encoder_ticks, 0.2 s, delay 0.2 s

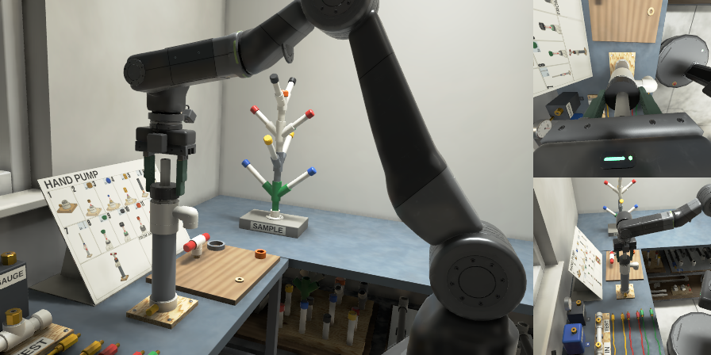R joints -26 38 63 0 79 84, 602 198 277, 0 0 -100, -84 -54 0, 57. Torso joints 470. Base. Camera -146 614 476, 72 -67 -20, -67 -74 6
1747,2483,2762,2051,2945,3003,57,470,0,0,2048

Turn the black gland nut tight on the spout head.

1744,2480,2768,2047,2939,3581,47,470,0,0,2048
